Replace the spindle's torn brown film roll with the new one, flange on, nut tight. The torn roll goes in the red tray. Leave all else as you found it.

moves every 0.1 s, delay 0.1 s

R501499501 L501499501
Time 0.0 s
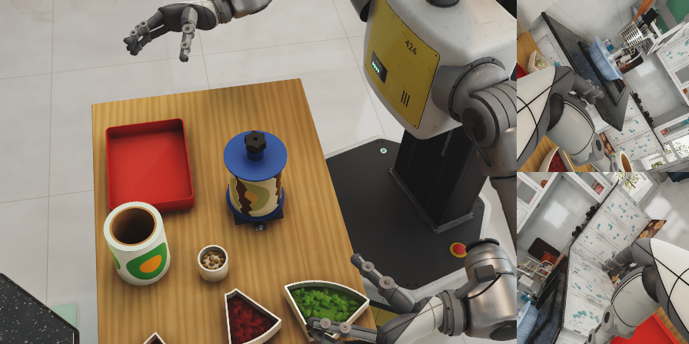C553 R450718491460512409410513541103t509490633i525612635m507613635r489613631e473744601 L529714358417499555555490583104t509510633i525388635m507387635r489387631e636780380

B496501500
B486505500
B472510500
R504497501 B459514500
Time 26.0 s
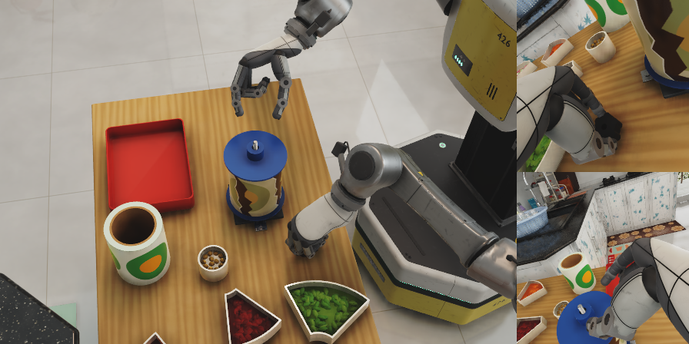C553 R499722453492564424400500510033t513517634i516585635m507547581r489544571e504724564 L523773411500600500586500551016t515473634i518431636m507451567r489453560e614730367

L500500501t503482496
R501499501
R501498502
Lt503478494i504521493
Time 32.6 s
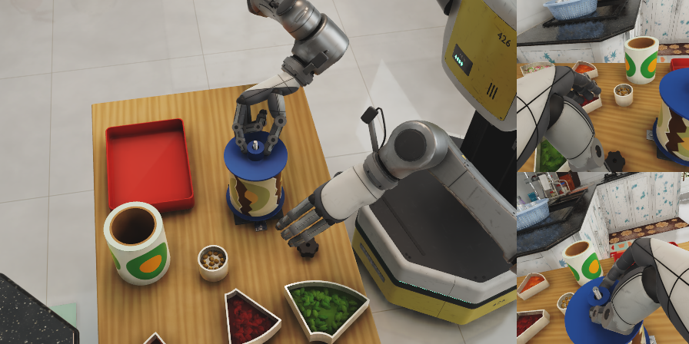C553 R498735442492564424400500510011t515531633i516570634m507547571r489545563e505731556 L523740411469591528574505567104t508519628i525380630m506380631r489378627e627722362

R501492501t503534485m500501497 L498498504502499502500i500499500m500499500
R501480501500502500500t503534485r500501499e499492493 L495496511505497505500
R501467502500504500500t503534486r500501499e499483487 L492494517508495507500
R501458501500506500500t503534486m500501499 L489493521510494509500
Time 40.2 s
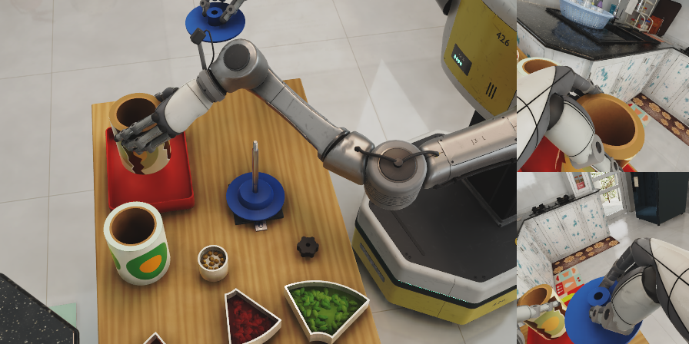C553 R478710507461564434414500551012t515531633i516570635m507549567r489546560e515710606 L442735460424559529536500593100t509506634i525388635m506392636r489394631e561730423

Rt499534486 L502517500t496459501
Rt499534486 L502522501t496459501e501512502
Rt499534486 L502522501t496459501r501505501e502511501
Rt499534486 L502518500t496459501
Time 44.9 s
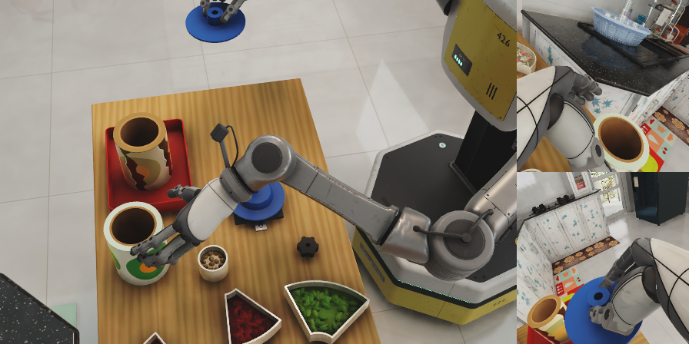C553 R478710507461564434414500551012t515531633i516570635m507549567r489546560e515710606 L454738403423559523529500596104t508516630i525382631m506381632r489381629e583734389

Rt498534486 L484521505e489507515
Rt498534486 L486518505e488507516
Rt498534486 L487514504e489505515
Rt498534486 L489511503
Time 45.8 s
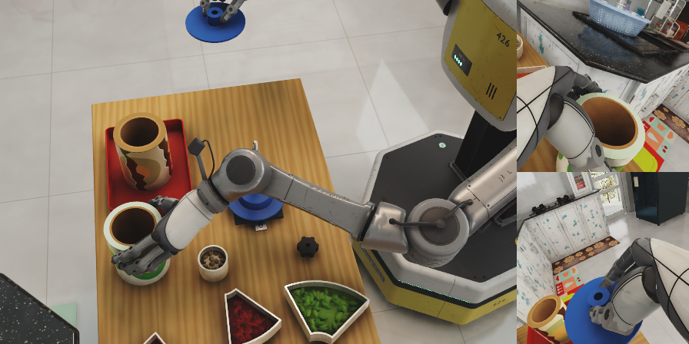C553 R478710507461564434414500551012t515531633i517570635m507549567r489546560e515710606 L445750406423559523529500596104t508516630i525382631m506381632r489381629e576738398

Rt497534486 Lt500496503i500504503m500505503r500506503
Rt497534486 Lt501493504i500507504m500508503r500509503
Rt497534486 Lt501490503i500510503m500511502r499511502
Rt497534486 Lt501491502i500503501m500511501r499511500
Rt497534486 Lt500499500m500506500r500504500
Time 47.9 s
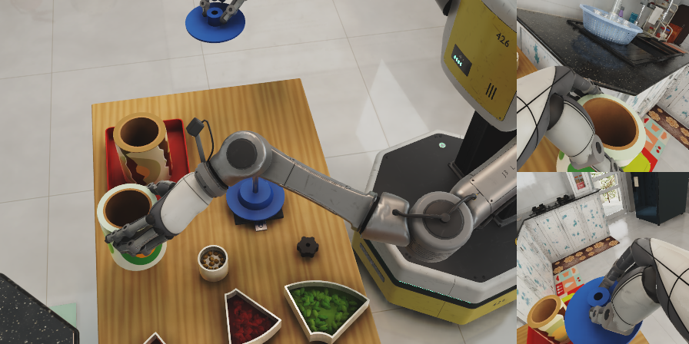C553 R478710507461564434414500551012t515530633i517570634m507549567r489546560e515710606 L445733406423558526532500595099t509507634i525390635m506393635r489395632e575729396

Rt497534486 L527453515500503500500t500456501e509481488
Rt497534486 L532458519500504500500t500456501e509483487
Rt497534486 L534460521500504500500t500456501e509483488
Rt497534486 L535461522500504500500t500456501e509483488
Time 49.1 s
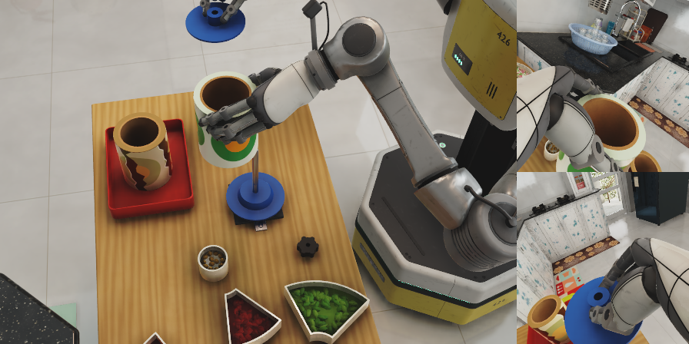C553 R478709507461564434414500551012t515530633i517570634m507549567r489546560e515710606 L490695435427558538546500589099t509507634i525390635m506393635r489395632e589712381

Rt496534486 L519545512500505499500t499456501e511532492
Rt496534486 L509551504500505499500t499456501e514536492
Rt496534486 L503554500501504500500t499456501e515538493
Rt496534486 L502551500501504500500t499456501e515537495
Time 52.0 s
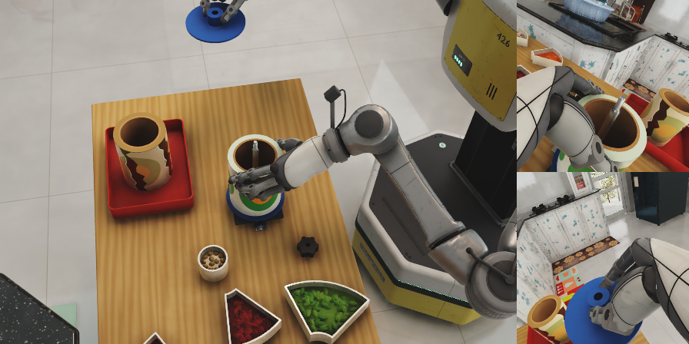C553 R478710507461564434414500551012t515530633i517569634m507549567r489546560e515711606 L499744440433559545556500583104t508514632i526386634m507392636r489393632e602746377

Rt496534486 Lt500502498i498490494m500491497r500490497
Rt496534486 Lt499503499i498502500m500502500
Rt496534486 Lt498495502i499515505m500511502r500500501
Rt496534486 Lt498479506i500525506m500516502r500506502
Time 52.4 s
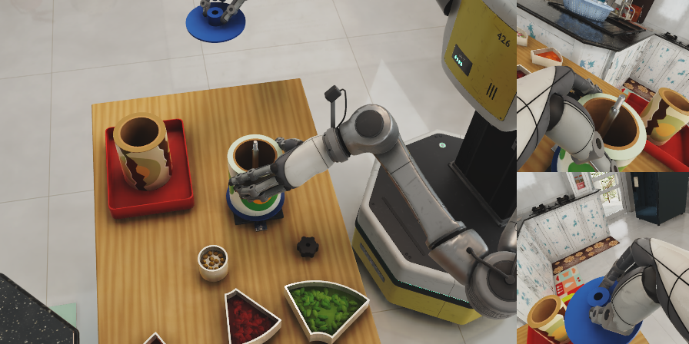C553 R478710507461564434414500551012t515530633i517569634m507549567r489546560e515711606 L499744440433559545556500583104t508519629i525384633m507387634r489383629e602746377

R502498498t496534486 L502499500t498469507i499525505m500514501r500510502
R505498489500498500500t496534486 L509491497t497474506i499520504m500507500e506492494
R508499477500496500500t496534486 L517482492500501500500t497482503i498516503m500505500r500506500
R512498466500494500500t496534486 L524475485498502498500t496492501i499508501m500501500
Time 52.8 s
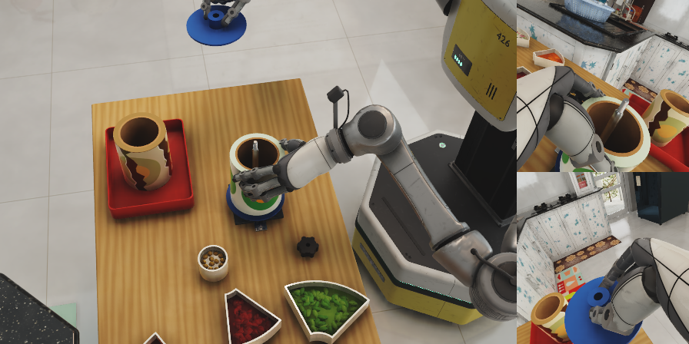C553 R479710503462564433413500549012t515530633i517569634m507549567r489546560e514711604 L501742439433559545556500583100t508513632i526394637m507398636r489393631e603745376

R515498458500492500500t495534486 L527476480496503496500t497499499i499501500m500498500
R516498454500492500500t495534486 L522485480492505492500t497502498i500497499m500495500
R515499454500492500500t495535486 L515497482489506489500t497502498i500498499m500504499r500501500
R514499454500492501500t495535486e489506459 L510507485487507488500t500502499i500492497m500490499r500492500e512473490
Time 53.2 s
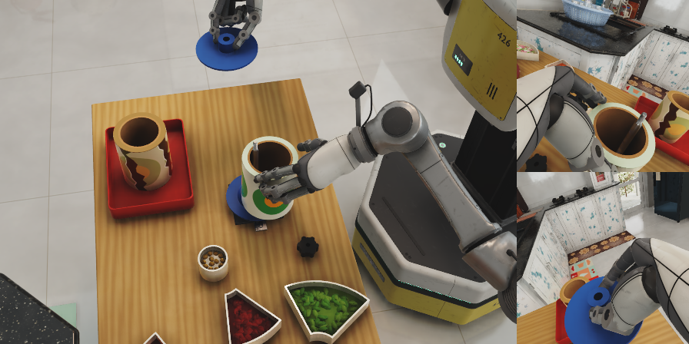C553 R485709485470565430408500539012t515530633i517569634m507549567r489546560e508711590 L510735431441568543561502579101t508514631i525398638m507396636r489395631e612734369

R514499455499492501500t495535486 L509510487487508488500t500499501i500484495m500486498r500487498
R515499454499492500500t495534486 L509510487487507488500t500499500i500483494m500484497r500488497
R515498455500492500500t495535486 L508510488487507488500i501486495
R515498455500491500500t495535486 L508509488487507488500
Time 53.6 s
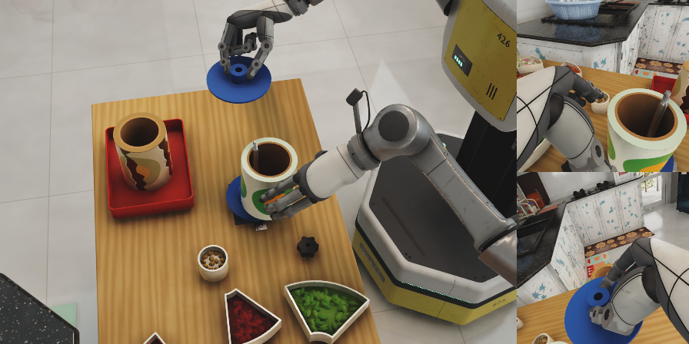C553 R491710464479565427404500528012t515530633i517569634m507549567r489546560e504712572 L515741424459584534570505571104t508515630i524387635m507384633r489383629e616724366

R515499455499491500500t495535486 L508510488487507487500m500499500r500499500
R513506460499492500500t495535486e500509468 L508510488487508488500
R510513468499492500500t495535486e500515477 L508510488487508488500
R506518481499493500500t495535486e499518492 L508510489487507488500
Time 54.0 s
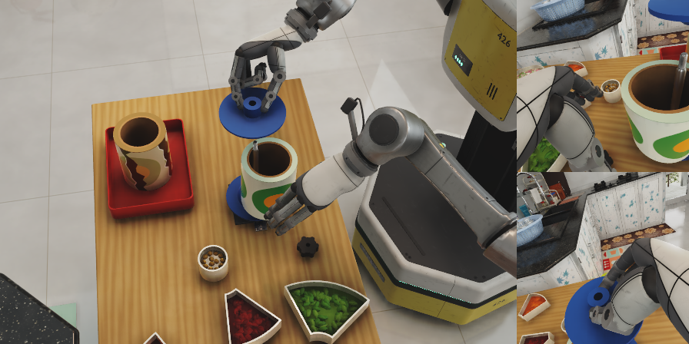C553 R497711445488565425401500516012t515530633i517569634m507549567r489546560e504712556 L519746418478596520579505562104t508515630i525385634m507382633r489382628e616717365

R503519494499495500500t495535486e500516502 L507510490487507488500
R501511501t495535486e500511504 L507510491488506489500
R500503502t495535486 L506508492490505491500
Rt495535486 L504504495494504494500
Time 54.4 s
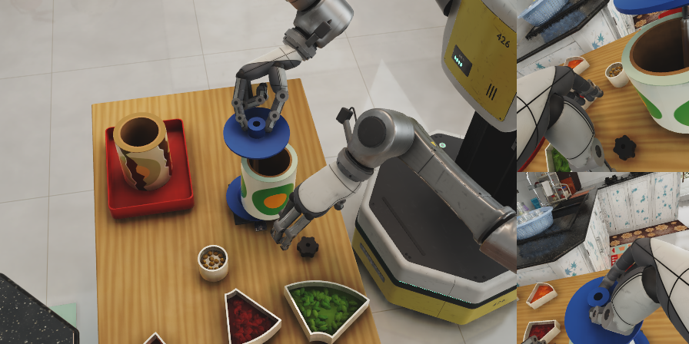C553 R498718442493564424401500510012t515530633i517569634m507549567r489546560e504718554 L523751413496600504585501553104t508515630i525385634m507382633r489382629e614713366

Rt495535486
Rt495535486
Rt495535486
Rt495535486 L501499501
Rt495535486
R500499502t495535486
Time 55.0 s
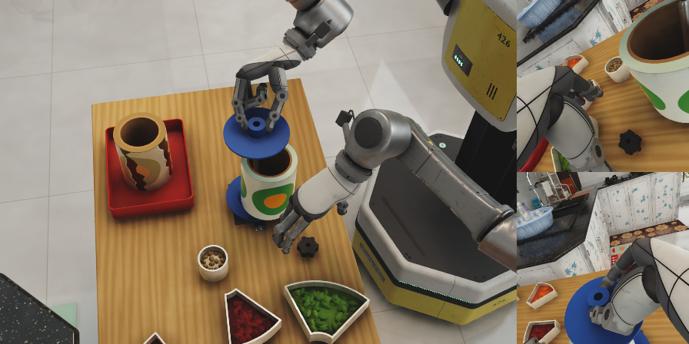C553 R498718442493564424400500510012t515530633i517569634m507549567r489546560e504718554 L523752411500600500586500551104t508515630i525385634m507382633r489382629e614712366

Rt495535486 L500500502
Rt495535486
Rt495535486 L501499501
Rt495535485
Rt495535485
Rt495535486 Li500496498m500502500
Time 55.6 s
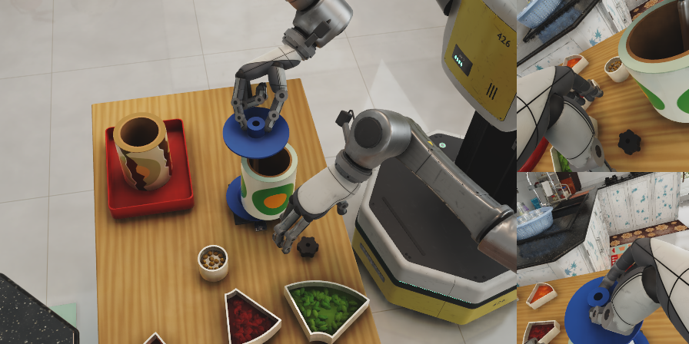C553 R498718442493564424401500510012t515530633i517569634m507549567r489546560e504718554 L523752412500600500586500551104t508515630i525385634m507382633r489382629e613712366

Rt495535486 Lt500499501i497497498m499516500r499509502
Rt495535486 Lt500497503i494500500m498550487r498543497
Rt495535485 Lt501495503i493502500m499564463r499566474
Rt495535485 Lt500496502i494502500m501549453r501562448
Rt495535485 Lm502522466r503533447
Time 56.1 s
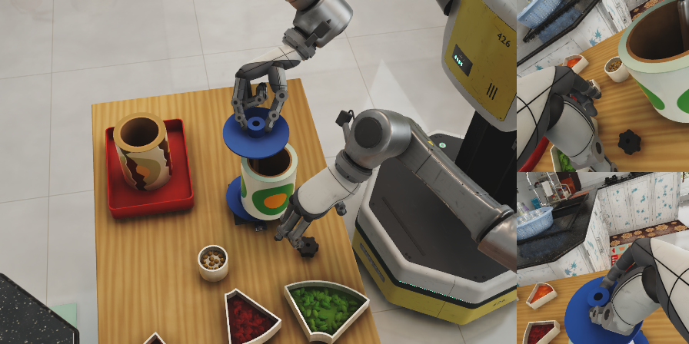C553 R498718442493564424401500510012t515530633i517569634m507549567r489546560e504718554 L523752412500600500586500551089t508513632i519386634m505430620r487424625e613712366

Rt495535486 Lm501506486
Rt495535486 Lm500502493
Rt495535486 Lm500501494r500500497
Rt495535485 Lt500501500i501498500m500500496
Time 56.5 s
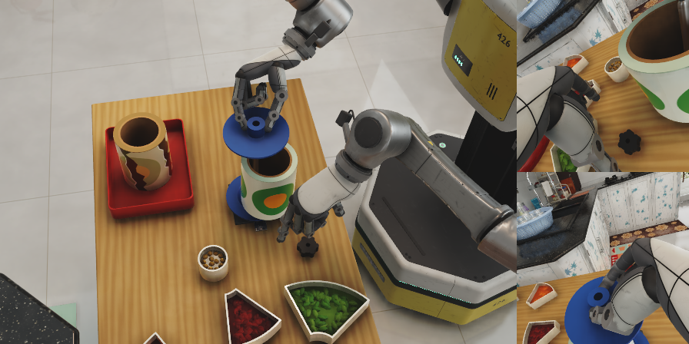C553 R498718442493564424401500510012t515530633i517569634m507549567r489546560e504718554 L523752412500600500586500551074t509510633i516388634m507453585r489457572e613712366

Rt495535485 Lt499508497i502489496m499496511r499499506
Rt495535485 Lt498518491i505481489m498469535r498490528
Rt495535486 Lt497524485i507478484m499433537r497452548
Rt495535486 Lt498521486i507480483m501414519r496412535
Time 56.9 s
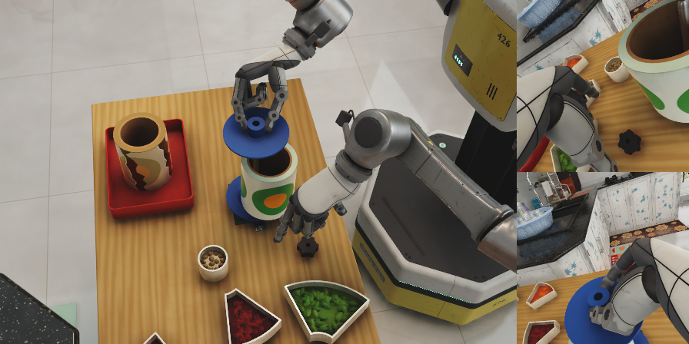C553 R498718442493564424401500510012t515530633i517569634m507549567r489546560e504718554 L523752412500600500586500551089t508518630i518378631m506448596r489456581e613712366

Rt494535485 Lt499512490i504490489m502433498r498414510
Rt494535485 Lt500506495i502493493r503449492
Rt494535485 Lm500489494r504483492
Rt494535485 Lr503491494
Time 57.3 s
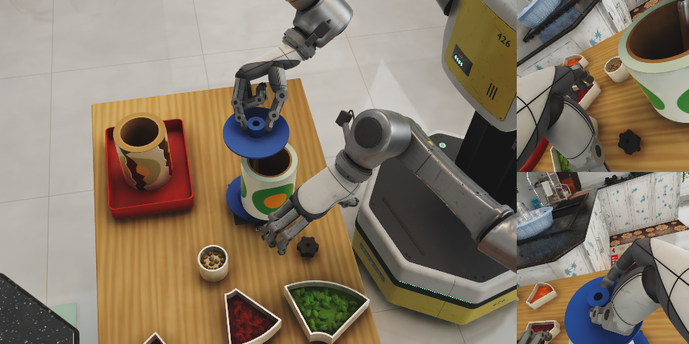C553 R498718442493564424401500510012t515530633i517569634m507549567r489546560e504718554 L523752412500600500586500551104t506538616i525360614m507361615r486365614e613712366

R498496507t494535485 L500496503502498503500t500498501i500504504m500504504r501500502
R493491518t494535486 L499491505506496506500t501494504i500509508m500508508r500506507
R489488526t494535486 L499487507510495509500t501492507i500512510m500511510r500512511
R488487528t494535486 L499485509511494511500t501489509i500512510m500511510r500512510
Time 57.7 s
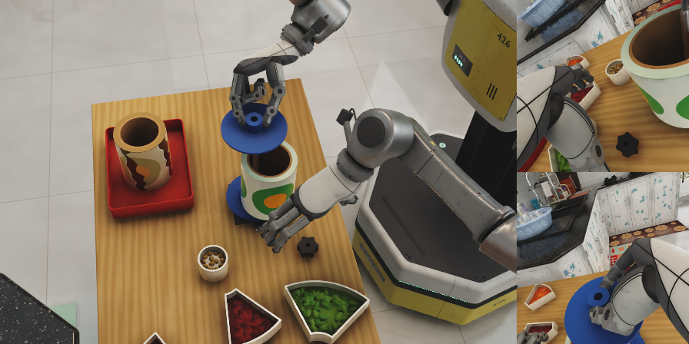C553 R497716445493564424401500510012t515530633i517569634m507549567r489546560e504717558 L523751413496600504584501553104t506537616i525362616m506362617r489362614e614713366

R491490521t494535485 L499485509512493511500t501489508i500511509m500511509r500511508
R496495510t494535485 L499485509512493512500t501489505i500505504m500505504r500506504
Rt494535485 L499485509513493512500t501492503i500505503m500505503r500504503e509508497
Rt494535486 L499485508513493512500t500497502m500501500e508507496
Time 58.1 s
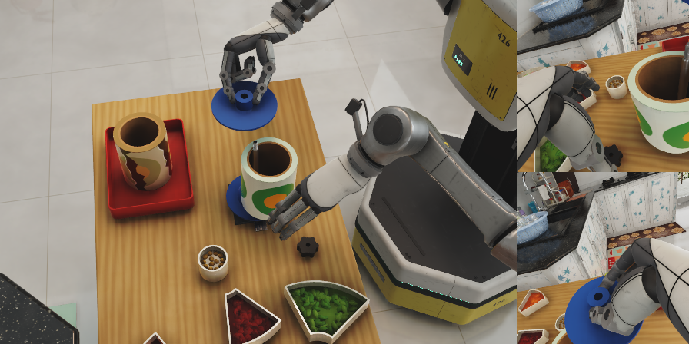C553 R493713454493564424400501510012t515530633i517569634m507549567r489546560e504716566 L521744417478595520578505562104t507524626i525375627m506375628r489376625e619716364

Rt494535486 L499486509512493511500t498495502i500509503m500505501
Rt494535485 L498485510512493511500t499508497i500502502m500502502
Rt494535485 L498486510513493512500t500503498i500500501
Rt494535485 L498486510513493512500
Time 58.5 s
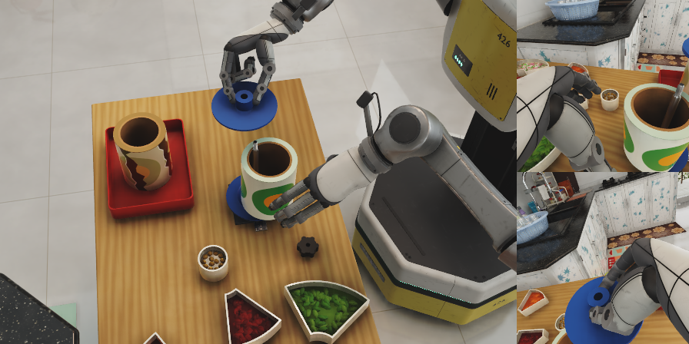C553 R493713453493564424400501510012t515530633i517569634m507549567r489546560e504716566 L520738421459585534570505571104t508520629i525381630m506378629r489377626e622719363

Rt494535485i506464482 L498487510512493512500t500498499
Rt494535485 L496489512512492512500t500498500
Rt494535486 L492495514511493511500t500496502i500503501m500502500
Rt494535486i504465483 L487502516509495509500t499484505i499510503m500506501
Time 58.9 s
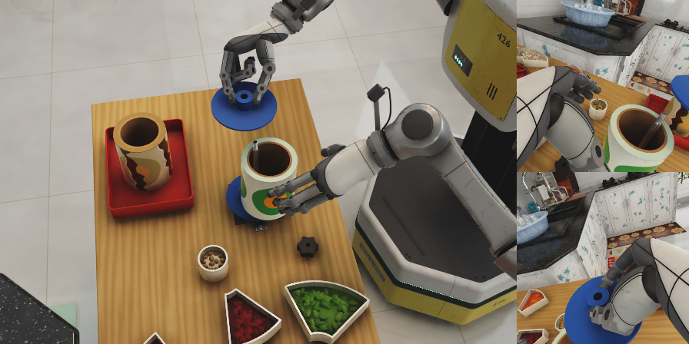C553 R493713453493564424400500510012t515530633i519569635m507549567r489546560e504716566 L517731426441568543561503579104t508521627i525379630m506378630r489377626e621727364

Rt494535486 L484509516506497506500t500499500i500499500m501500500e481522511
Rt495535486 L483515515m500498500
Rt495535486 L483517513t499507497
Rt495535486 L484517512i500498499
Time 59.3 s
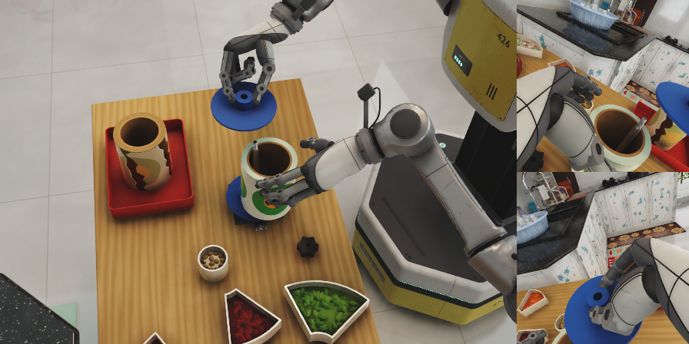C553 R493713453493564424401501510012t515530633i518569635m507549567r489546560e504716566 L510735432433559546556500583104t508516629i525380631m507379631r489377626e613737368

Rt495535486 L489512509
Rt495535486 L496505505
Rt495535486
Rt495535486 L501499500
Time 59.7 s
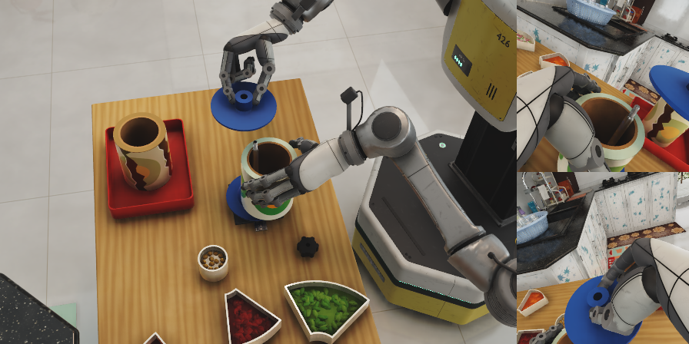C553 R493713453493564424401501510012t515530633i518569635m507549567r489546560e504716566 L505740436433559546556500583104t508519628i525378630m506378630r489377626e608741372

Rt495535486
Rt495535486 Lt500497502i500505502m500504502r500505503
Rt495535486 Lt501493504i500508504m500508504r500508504
Rt496535486 Lt501490505i500511505m500511504r500511504
Rt496535486 Lt501489504i500511504m500511503r500511502
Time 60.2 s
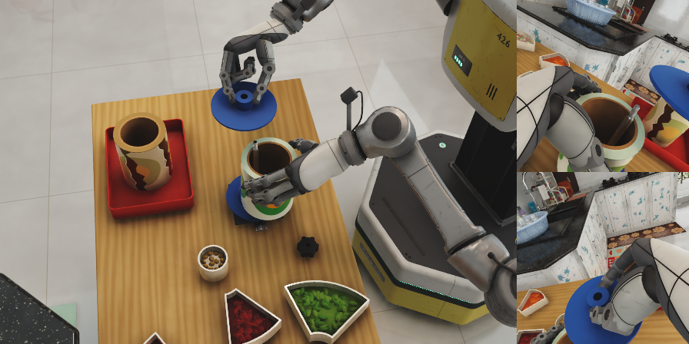C553 R493713453493564424401501510012t515530633i518569635m507549567r489546560e504716566 L505740436433559546557500583104t508517629i525382632m506382632r489382629e608741372

Rt496535486 Lt501491502i500510502m500511501r500511501
Rt496535486 Lt500499500i500497499m500506501r500507501
Rt496535486 Lt499500500i500505502m500502501r500505500
Rt496535486 Lt499483502i499514503m500505501r500503501
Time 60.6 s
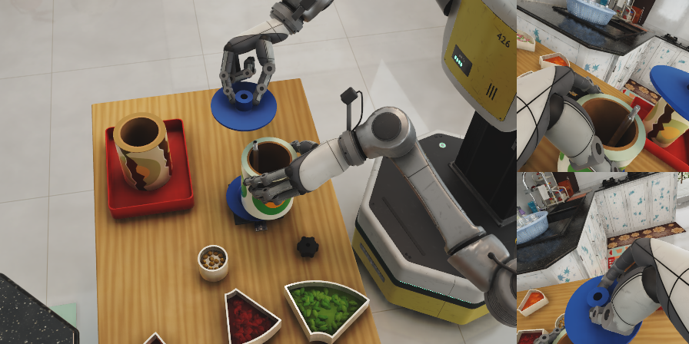C553 R493713453493564424401501510012t515530633i518569635m507549567r489546560e504716566 L505740436433559546556500583101t509509632i525390635m506393635r489394631e608741372

Rt496535486 L501499501t500465502i499525503m500510500r500504501
Rt496535486 Lt501459501i499524502m500511500r500506501
Rt496535486 Lt501458502i499526501m500516499r500505500
Rt496535486 Lt502454502i499527500m500517499
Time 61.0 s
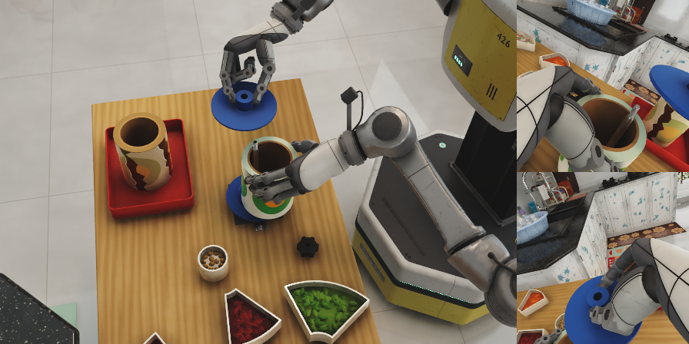C553 R493713453493564424400500510012t515530633i518569635m507549567r489546560e504716566 L505740436433559546556500583098t509508633i525394635m506394636r489396632e608741372

Rt497535486 Lt502454502
Rt497535486 Lt502455502r500506500
Rt497535486 Lt501455502
Rt497535486 Lt501455502
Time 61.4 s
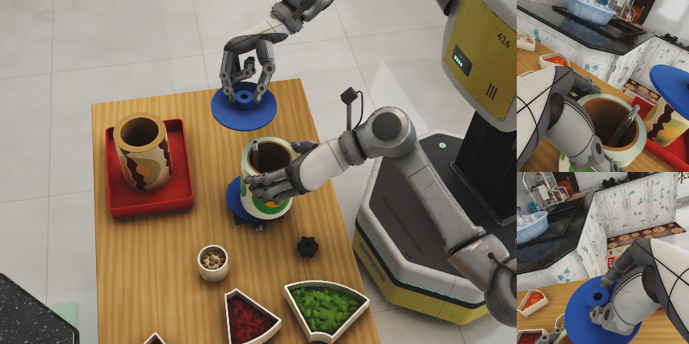C553 R493713453493564424401501510012t515530633i518569635m507549567r489546560e504716566 L505740436433559546557500582097t509507633i525394635m507394635r489396631e608741372

Rt497535486 L500498501t501455502r500507501
Rt497535486 L495495505500500499500t501455502
Rt497535486 L490492508499500498500t501455502
Rt497535486 L486492511t501455502r500507501
Rt497535486 L486494512499500499500t501455502
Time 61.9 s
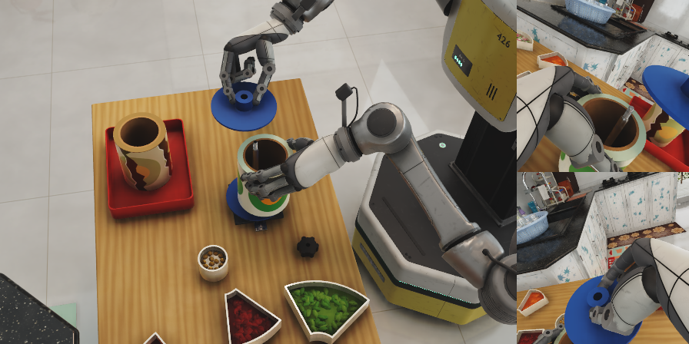C553 R493713453493564424401501510012t515530633i518569635m507549567r489546560e504716566 L503739437434560546557500582097t509508633i525394635m507394635r489396631e605740373

Rt497535486 L492496507499499499500t501455502r500506501e487494507
Rt498535486 L498497503t501455502
Rt498535486 L501497500500500500500t501455502
Rt498535486 Lt501456502
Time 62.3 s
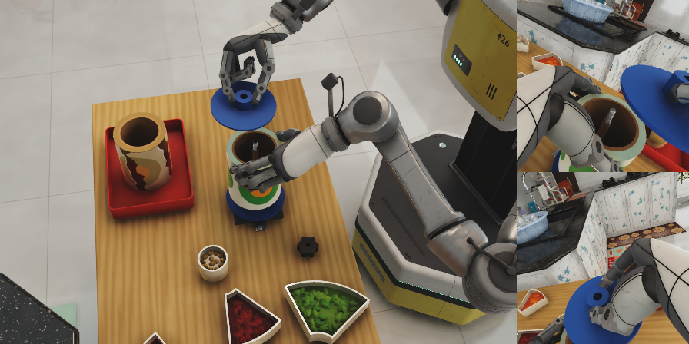C553 R493713453493564424401501510012t515530633i518569635m507549567r489546560e504716566 L498738441435562544556500583097t509507634i525394635m507393635r489395631e599738376

Rt498535486 Lt501456502
Rt498535486 Lt501456502
Rt498535486 Lt501456502
Rt498535486 L502498500t501456502
Rt498535486 Lt501456502
Rt498535486 Lt501456502
Rt498535486 Lt501456502
Rt499535486 Lt501456502
Rt499535486 Lt501456502
Rt499535486 L501501500t501456502
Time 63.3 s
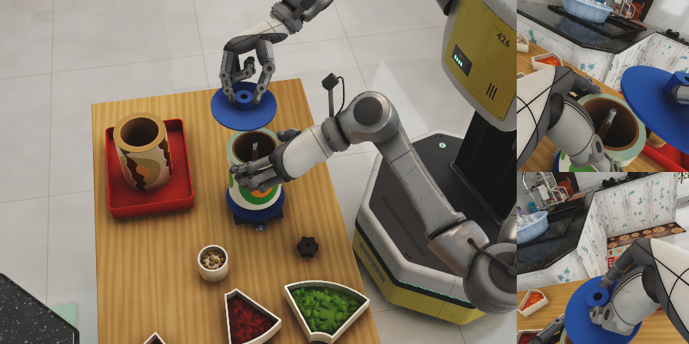C553 R493713453493564424401501510012t515530633i518569635m507549567r489546560e504716566 L499738440435562545556499583098t509507634i525394635m507393635r489395631e600738376

Rt499535486 L502507500t501456502i498527501
Rt499535486 L502511500t501456502
Rt499535486 L502512501t501456502
Rt499535486 L501509501t501456502
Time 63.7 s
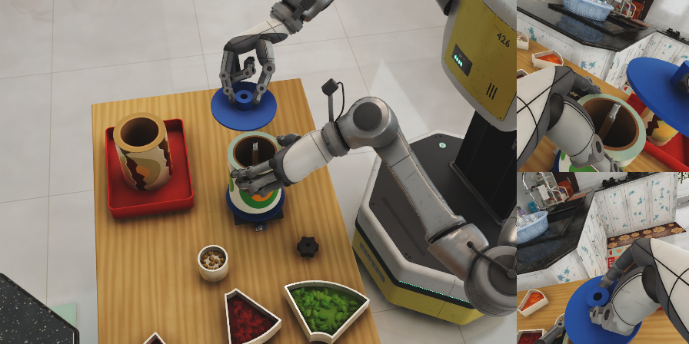C553 R493713453493564424400501510012t515530633i518569635m507549567r489546560e504716566 L499742440435562545556499583098t509507634i525394635m506393635r489395631e600740376

Rt499535486 L501504501t501456502
Rt499535486 Lt501456502
Rt499535486 Lt501456502
Rt500535486 Lt501456502
Rt500535486 L501500500t500478503i499514501m500509500r500503500
Rt500535486 Lt500499500i499500500m500500501r499500500
Rt500535486 Lt500501500i500499500m500499500r500499500
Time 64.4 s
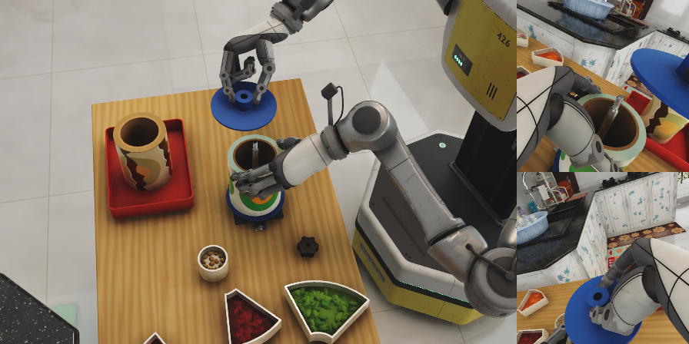C553 R493713453493564424401501510012t515530633i518569635m507549567r489546560e504716566 L499744440435562545556499583098t509508633i525393634m507393635r489395631e601742377

Rt500535486 Lt500501499
Rt500535486 Li500500501m500499500r500499500
Rt500535486 Lt500500499r500499500
Rt500535486 Lt499505497i500496500m500495500r500495500
Rt500535486 Lt499511494i500490497m500489496r500488497
